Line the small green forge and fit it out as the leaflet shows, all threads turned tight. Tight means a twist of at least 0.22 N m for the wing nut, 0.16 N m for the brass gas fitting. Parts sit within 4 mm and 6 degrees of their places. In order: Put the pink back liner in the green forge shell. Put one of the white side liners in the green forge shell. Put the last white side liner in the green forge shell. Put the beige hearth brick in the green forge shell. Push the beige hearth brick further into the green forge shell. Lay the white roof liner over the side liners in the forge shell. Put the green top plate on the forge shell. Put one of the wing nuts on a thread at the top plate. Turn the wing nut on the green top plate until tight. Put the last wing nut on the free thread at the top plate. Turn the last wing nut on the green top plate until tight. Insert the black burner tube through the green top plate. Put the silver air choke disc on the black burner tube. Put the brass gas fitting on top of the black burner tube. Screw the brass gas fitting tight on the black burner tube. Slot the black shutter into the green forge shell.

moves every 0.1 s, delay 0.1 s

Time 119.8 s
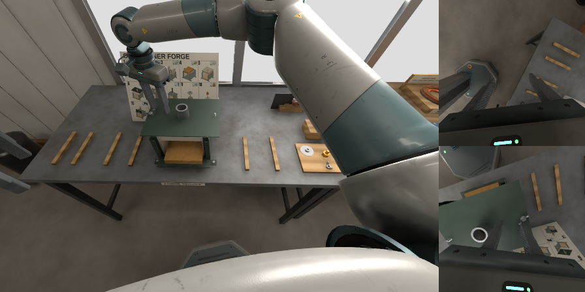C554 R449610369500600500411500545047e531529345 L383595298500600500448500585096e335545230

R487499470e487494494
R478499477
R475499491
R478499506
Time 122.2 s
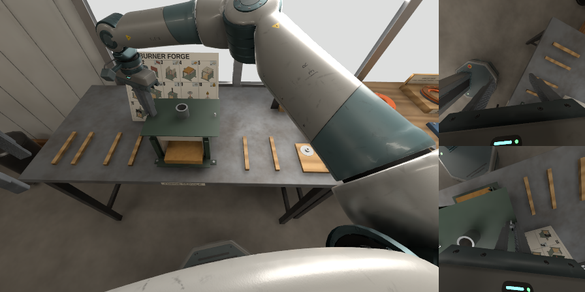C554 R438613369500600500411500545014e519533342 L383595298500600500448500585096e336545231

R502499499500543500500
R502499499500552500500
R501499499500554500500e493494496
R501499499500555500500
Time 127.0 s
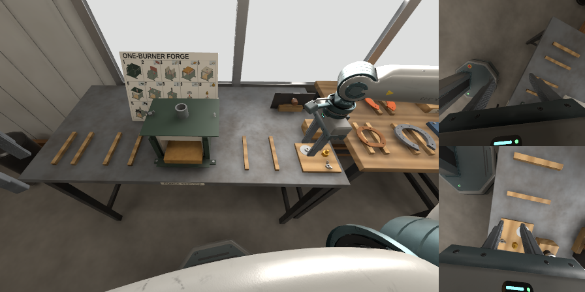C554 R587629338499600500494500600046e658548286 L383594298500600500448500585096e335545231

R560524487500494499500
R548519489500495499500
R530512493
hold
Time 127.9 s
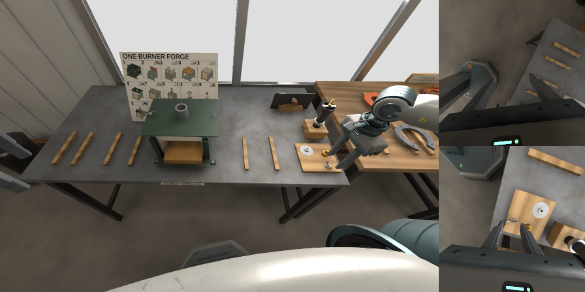C554 R609638333500600500487500599046e664555269 L383595299500600500448500585096e334545231

hold
R499499499
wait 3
R499510500500502500503
R499521501500504500500
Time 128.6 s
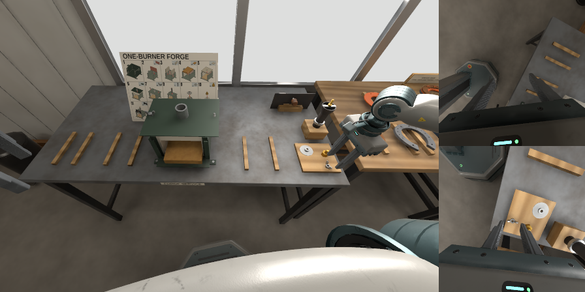C554 R609639333500600500487500599049e664555270 L383595299500600500448500585096e334545231

R499528501
R500526501
R500517499
R500508499
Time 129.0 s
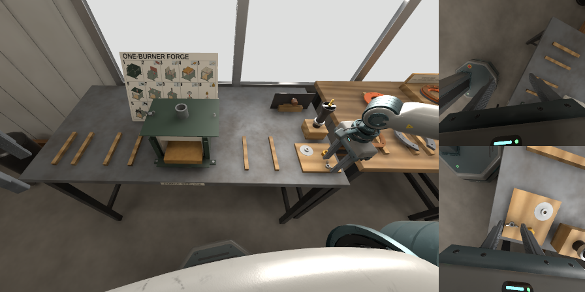C554 R609648333500600500490500600049e663554273 L383595299500600500448500585096e334545231

hold
hold
hold
R500499499500500500460
R500499499500500500460
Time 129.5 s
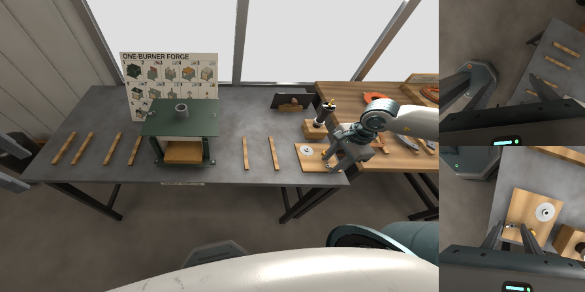C554 R609649333500600500490500600047e663554273 L383595299500600500448500585096e335545231

R500499499500500500463
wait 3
R500494500
R498488500
R485479504500499500500
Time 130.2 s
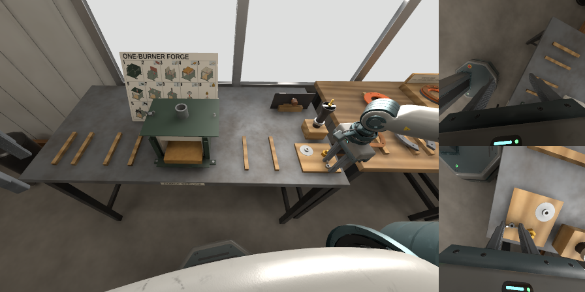C554 R609648333500600500490500600036e663554273 L383595299500600500448500585096e334545231

R470471509500497500500
R453463514500495500500
R442457517500493500500
R436454519500492500500
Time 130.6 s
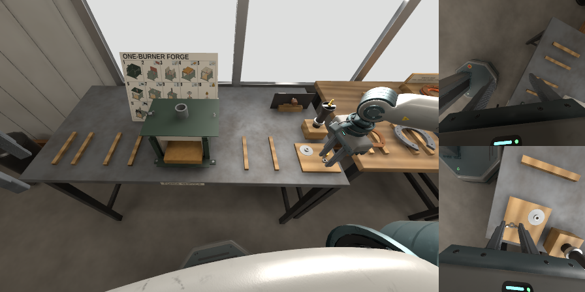C554 R598638337500600500487500599036e659550284 L383595299500600500448500585096e334545231

R433454520500492501500e466470564
R433456520500492501500e461466563
R432457520500493501500e456463561
R431458520500493500500
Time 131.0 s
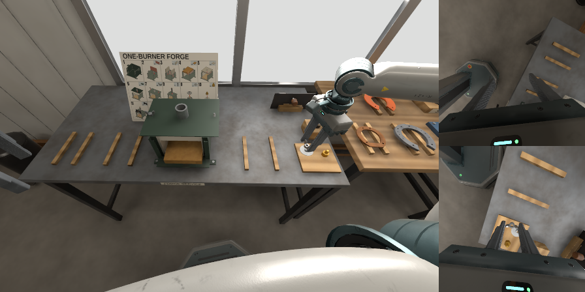C554 R576623344500600500477500597036e647539306 L383595299500600500448500585096e335545231

R430460520500492500500
R429463521500492501500
R428465521500492501500
R427468522500493501500e435474545
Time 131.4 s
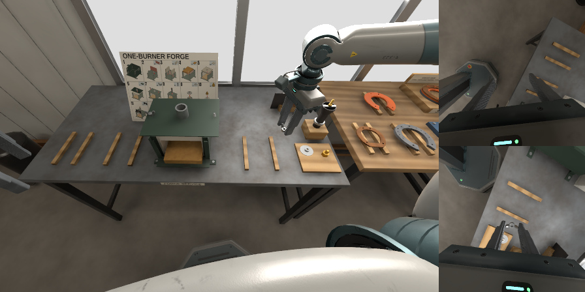C554 R552610351501600500469500595036e628529324 L383595298500600500448500585096e335545231

R425471522500492501500e431474541 L501499499
R424476522500492501500
R424481522501492501500
R426488522501493501500
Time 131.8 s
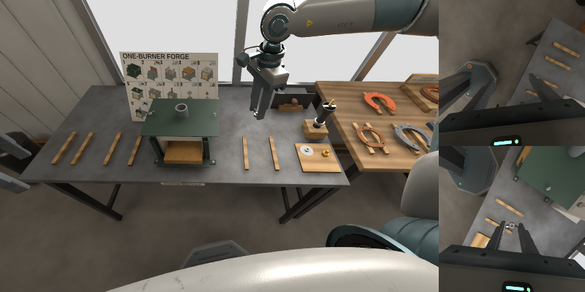C554 R527600359500600499460501592036e604521337 L383595298500600500448500585096e335545231

R429495521501493501500e430496525
R440502518501494501500
R452506515501495501500
R471506509
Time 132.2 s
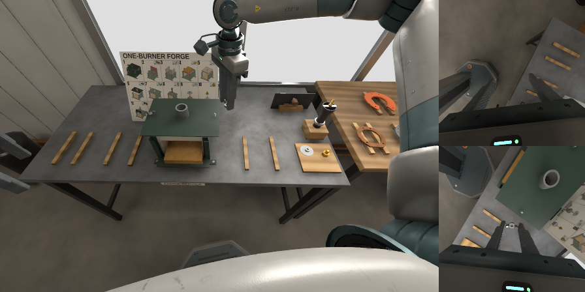C554 R504599366500600499453501588036e583520345 L383595298500600500448500585096e335545230

hold
hold
hold
hold
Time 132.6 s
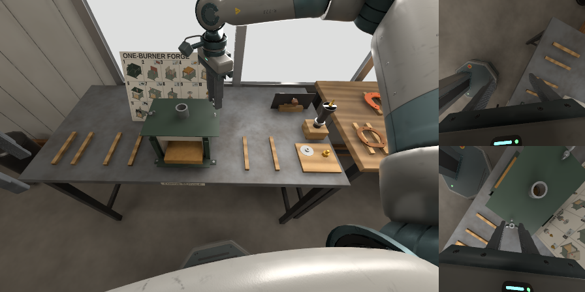C554 R498600368500600500452500588036e580521346 L383595298500600500448500585096e335545231

hold
hold
hold
R503499499
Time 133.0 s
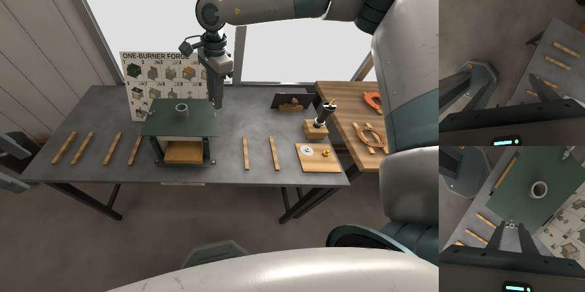C554 R498600368500600500452500588036e580521346 L383595298500600500448500585096e335545230

hold
hold
hold
hold
R500506499500501500500
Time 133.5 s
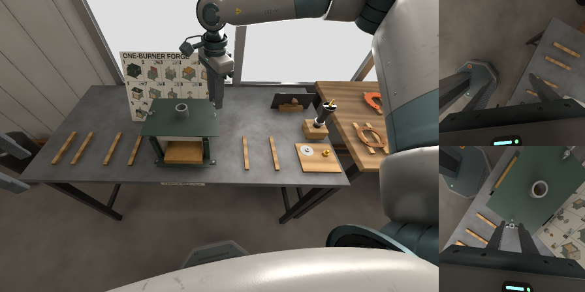C554 R498600368500600500452500588036e580521346 L383595298500600500448500585096e335545231

R499513499
R499519498500502500500
R499520498
R499516498
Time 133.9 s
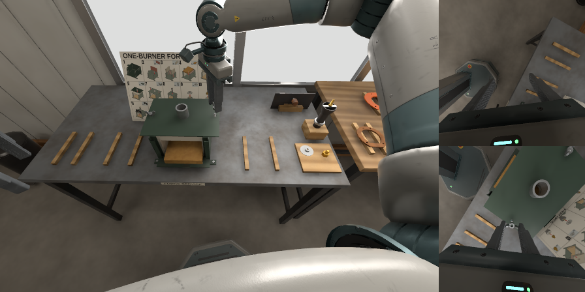C554 R498606368500600500453500588036e579524347 L383595298500600500448500585096e335545230

R500511499
R501507499
R501506499
R501504499
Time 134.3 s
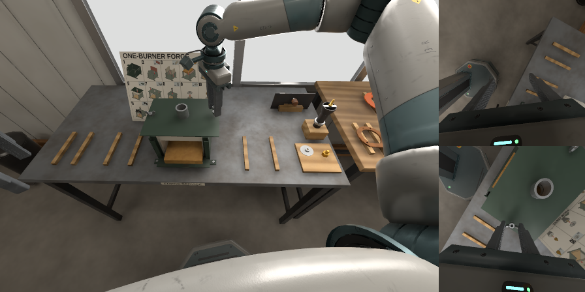C554 R498609368500600500454500589036e579526347 L383595298500600500448500585096e335545231

hold
hold
hold
R501502499
R501504499500503500500
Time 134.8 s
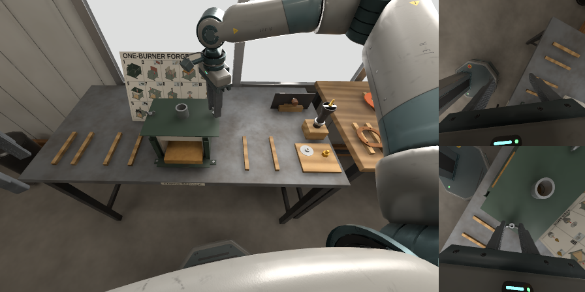C554 R498610368500600500454500589036e579526347 L383595298500600500448500585096e335545231

R501504499500515500500
R501502500500529500500
R501500500500539500500e497494499
R501500500500543500500
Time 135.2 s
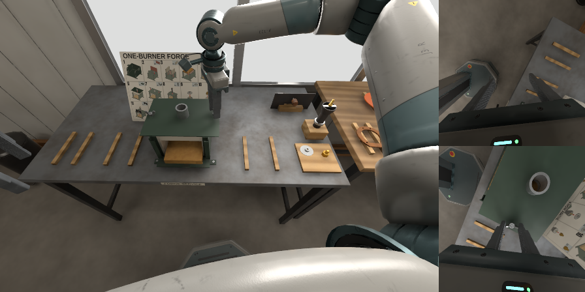C554 R497611368500600500478500598036e578526348 L383595298500600500448500585096e335545231

R501500500500544500500
R501500500500542500500
R501500500500530501500
R501500500500517501500
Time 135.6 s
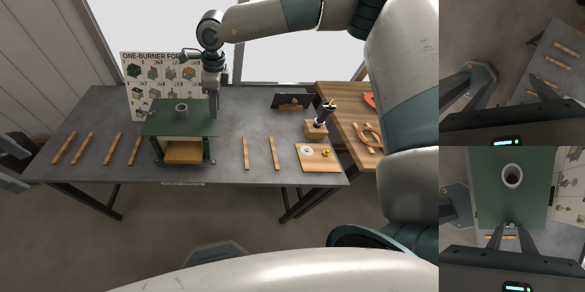C554 R498611368500600500525500597036e578524347 L383595298500600500448500585096e335545231

hold
hold
R501500500500500500500
hold
R501499500500500500510
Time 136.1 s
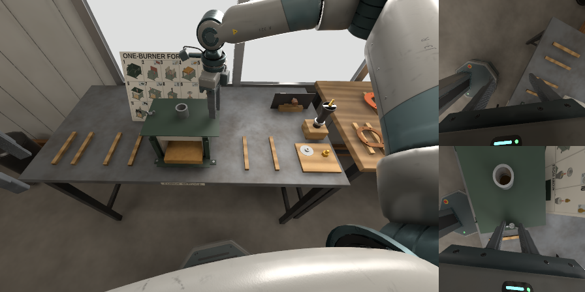C554 R497611368500600500530500595036e578524347 L383595298500600500448500585096e335545231

R501498500
R506497498
R515497495e511496497
R518497486
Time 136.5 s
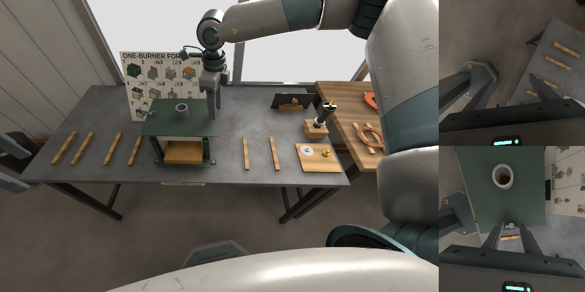C554 R499610367500600500531500595046e580523346 L383595298500600500448500585096e335545230

R514499474
R502499468
R489499470
R479499481
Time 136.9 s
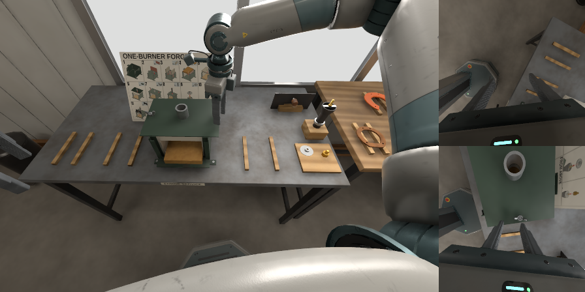C554 R501610359500600500531500595046e582521345 L383595298500600500448500585096e335545231

R471499493
R471500505
R474499515
R485499522
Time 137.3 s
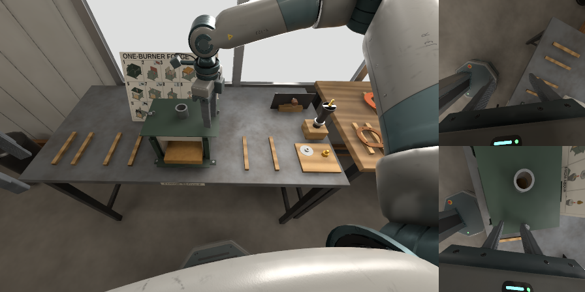C554 R491610359501600500531500595046e573522347 L383595298500600500448500585096e335545231

R500499524
R516499519e510502499
R528499511
R533499499
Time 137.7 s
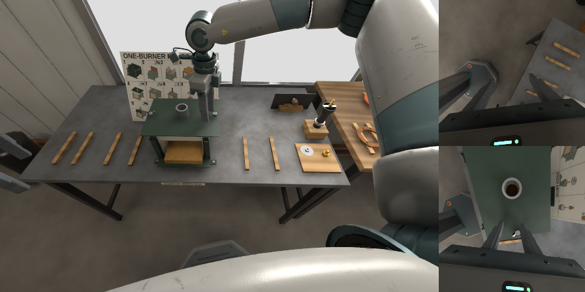C554 R494610365500600499531501595046e575522347 L383595298500600500448500585096e335545231

R532500486
R522500478
R508499474
R492499478
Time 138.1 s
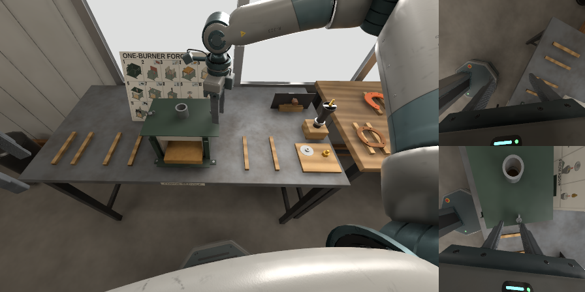C554 R501610360499600500531500595047e582521345 L383594298500600500448500585096e335545230

R478499484
R470499495
R469499507
R475499517
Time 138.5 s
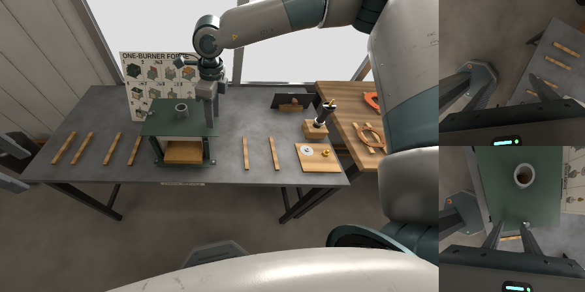C554 R493610358500600500531500595046e574521347 L383594298500600500448500585096e335545231

R488499524
R505499523e500503501
R520499518
R530499507
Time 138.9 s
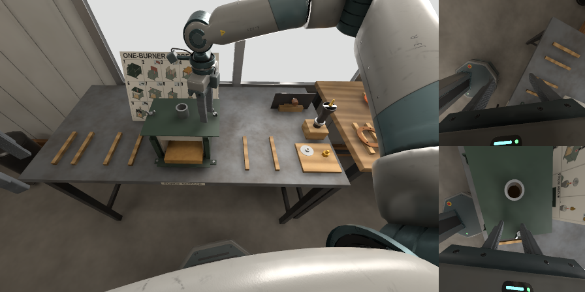C554 R492610365500600499531501595046e573522347 L383595298500600500448500585096e335545231

R534499495
R530500484
R519499476
R502499475
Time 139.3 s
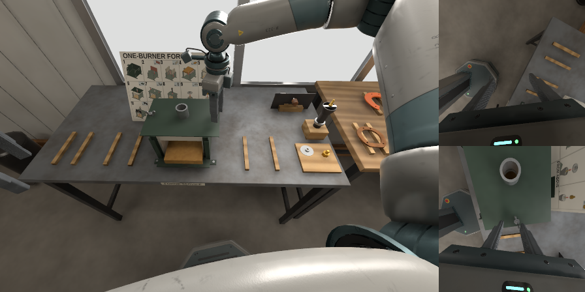C554 R501610362499600500530500595047e582522345 L383594298500600500448500585096e335545230

R487499479
R475499487
R469499498
R471499510
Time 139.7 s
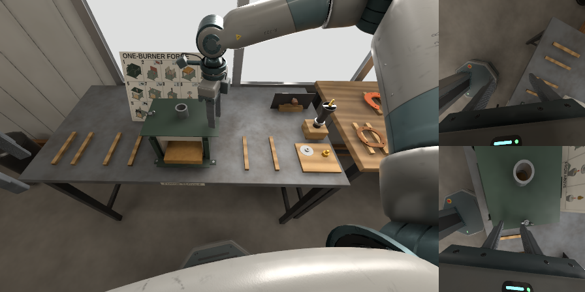C554 R496610357501600500531499595048e577521346 L383595298500600500448500585096e335545230

R477499519500499501500e475505505
R492500523e489505503
R509500522e503504501
R523499515
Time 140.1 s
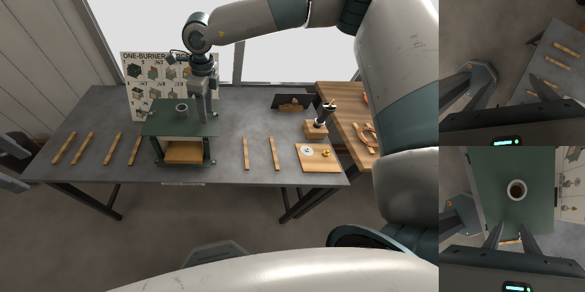C554 R491610364501600499530500595046e572522348 L383595298500600500448500585096e336545231

R532499505
R533499492
R528500481
R514499475
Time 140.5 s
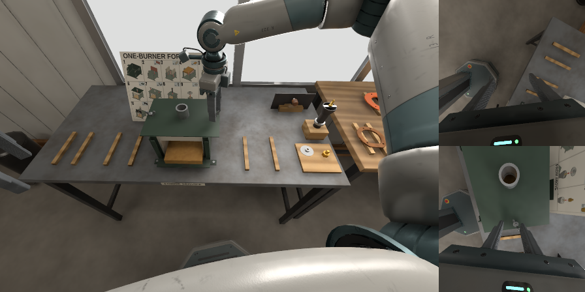C554 R500611363500600500530500595047e581522346 L383595298500600500448500585096e335545230

R498499475
R484499482
R473499490
R469499502
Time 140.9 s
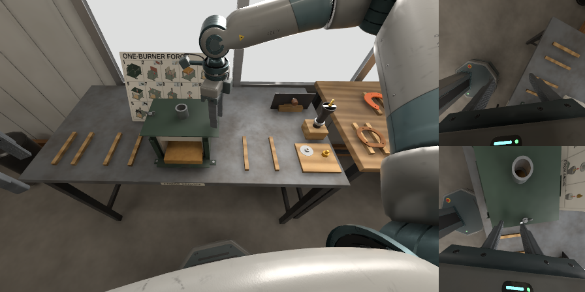C554 R497610357500600501531499595047e579521346 L383595298500600500448500585096e335545230

R471499513e469502505
R479499520
R495499524
R513499520
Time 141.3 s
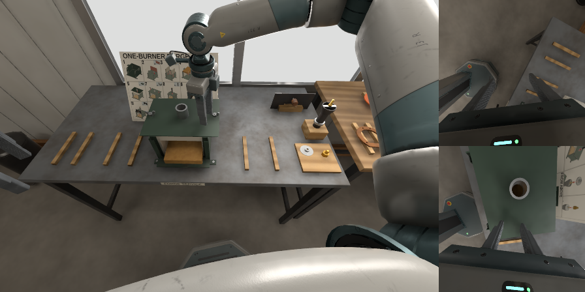C554 R490610362501600500531500595046e571522347 L383595298500600500448500585096e335545231

R526499513
R533500501
R533500489
R523500489
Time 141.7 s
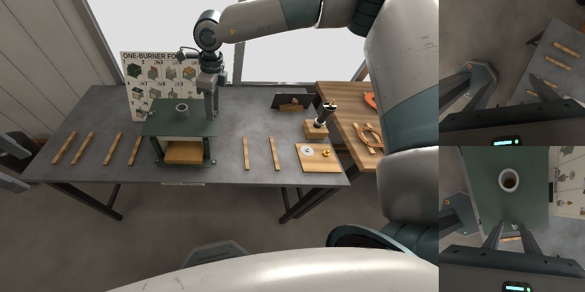C554 R499610364500600500530500595047e580522346 L383595298500600500448500585096e335545230

R507501502
R495504513
R490508516
R492508511
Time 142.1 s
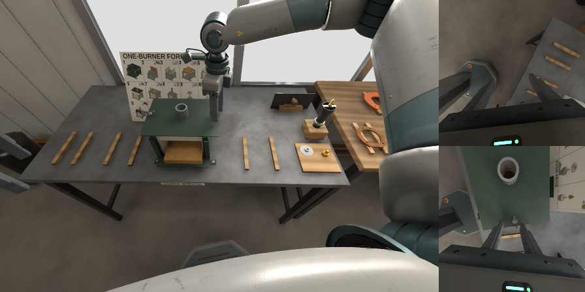C554 R499612367500600500530500595046e579524347 L383595298500600500448500585096e335545231

R496505505
hold
hold
hold
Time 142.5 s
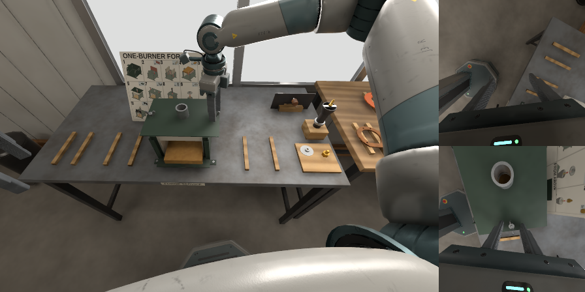C554 R498613368500600500530500595046e578525347 L383595298500600500448500585096e335545231

hold
R501499499500500500460
R501499499500500500460
R501499499500500500460
R501499499500500500483
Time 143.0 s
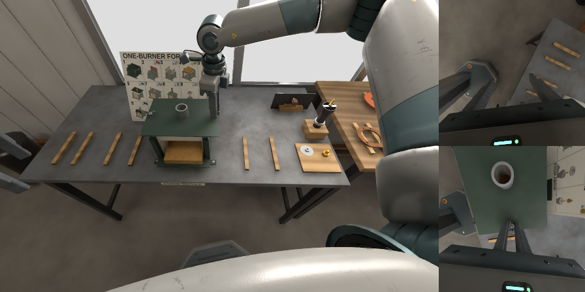C554 R498613368500600500530500595014e578525347 L383595298500600500448500585096e335545231

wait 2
R501499500500508500500
R501499500500523500500e497495499
R501499500500537500500
R501499500500545500500
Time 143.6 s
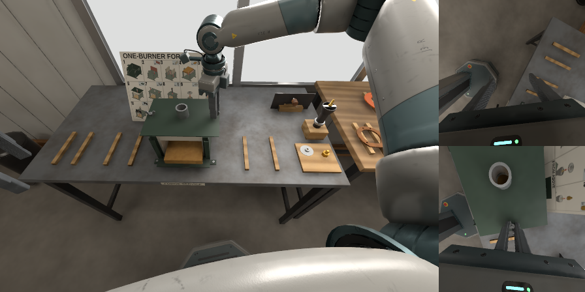C554 R498613368500600500544500590014e577523347 L383595298500600500448500585096e335545231

R501499500500548500500
R501499500500548500500
R502499500501548500500e495490498
R502499500501548500500
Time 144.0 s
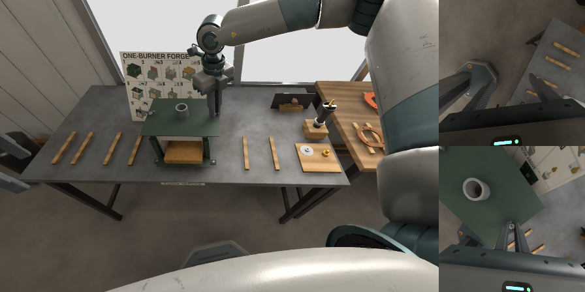C554 R498613368500600499584500554014e576521346 L383595298500600500448500585096e335545231

R502499500501549500500
R502499500500549500500
R502499500500544500500e493490498
R502499500500537500500
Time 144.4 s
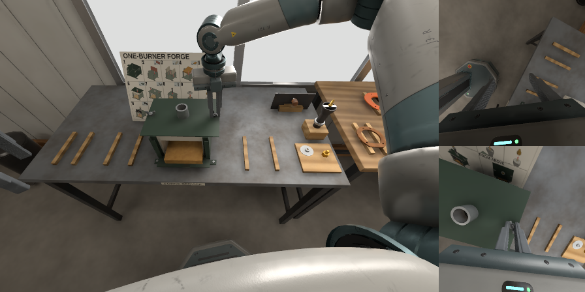C554 R498613368500600500600500501014e575518346 L383595298500600500448500585096e335545231

R502499500500531500500
R502499500501527500500
R502499500500522500500
hold
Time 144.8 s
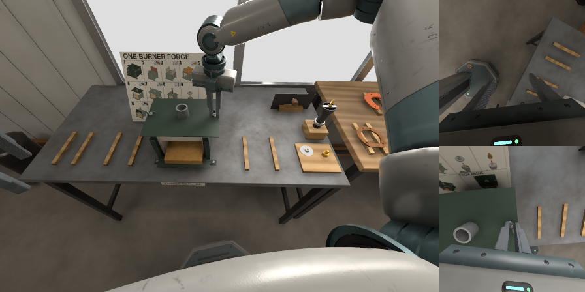C554 R498614368500600500595500468014e575515345 L383595298500600500448500585096e335545231

R502499500500508500500
hold
hold
hold
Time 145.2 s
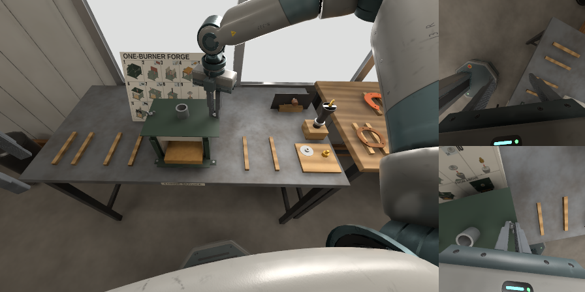C554 R498614368500600500592500461014e574515345 L383595298500600500448500585096e335545231

R502499500500503499532
hold
hold
hold
